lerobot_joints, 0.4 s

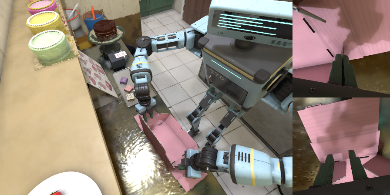R joints 109 39 -95 96 90 -68 -33, 533 -140 872, 5 26 -97, -100 1 -5, 30. L joints 127 40 -123 100 89 -39 20, 564 172 867, 28 -31 -91, 65 76 -5, 2. Torso joints 419. Base. Camera 773 259 1682, -31 -52 -79, -82 57 -6
{"right_j1.pos": 109.0, "right_j2.pos": 38.6, "right_j3.pos": -94.6, "right_j4.pos": 96.4, "right_j5.pos": 89.6, "right_j6.pos": -67.9, "right_j7.pos": -33.0, "right_grip.pos": 27, "left_j1.pos": 127.3, "left_j2.pos": 40.4, "left_j3.pos": -123.4, "left_j4.pos": 100.5, "left_j5.pos": 89.1, "left_j6.pos": -39.2, "left_j7.pos": 20.2, "left_grip.pos": 2, "t1.pos": 418.7, "forward.pos": 0.0, "left.pos": 0.0, "turn_left.pos": 0.0}

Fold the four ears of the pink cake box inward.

{"right_j1.pos": 113.5, "right_j2.pos": 32.9, "right_j3.pos": -92.3, "right_j4.pos": 92.2, "right_j5.pos": 96.3, "right_j6.pos": -78.4, "right_j7.pos": -31.4, "right_grip.pos": 49, "left_j1.pos": 127.2, "left_j2.pos": 40.5, "left_j3.pos": -123.4, "left_j4.pos": 100.5, "left_j5.pos": 89.0, "left_j6.pos": -38.9, "left_j7.pos": 20.1, "left_grip.pos": 0, "t1.pos": 418.9, "forward.pos": -0.1, "left.pos": 0.0, "turn_left.pos": 0.0}
